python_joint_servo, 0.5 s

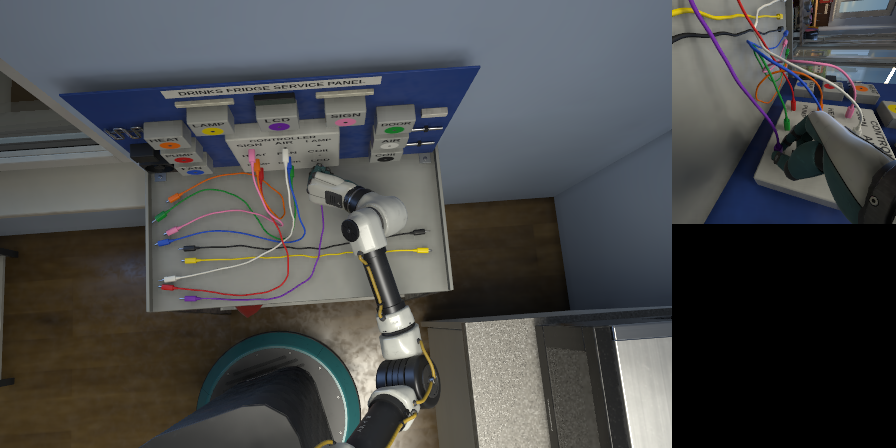R joints 10 36 92 73 -51 -104, 557 -365 95, 76 -14 -64, 21 98 4, 0, tips 22 41 122, 15 61 126, 6 45 63, -10 43 56, -22 42 51. Torso joints 440. Base. Camera 237 -290 1270, 17 -6 -98, -32 -95 0
arm.servo_j([0.183, 0.636, 1.600, 1.274, -0.898, -1.808])
arm.gripper.move(0.000)
arm.move_thumb(0.022, 0.041, 0.122)
arm.move_index(0.015, 0.061, 0.126)
arm.move_middle(0.006, 0.045, 0.063)
arm.move_ring(-0.010, 0.043, 0.056)
arm.move_little(-0.022, 0.042, 0.051)
torso.move(0.440)
base.move(0.000, 0.000, 0.000)

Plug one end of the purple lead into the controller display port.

arm.servo_j([0.246, 0.612, 1.513, 1.277, -0.916, -1.863])
arm.move_thumb(0.021, 0.073, 0.104)
arm.move_index(0.025, 0.019, 0.102)
arm.move_ring(-0.010, 0.043, 0.055)
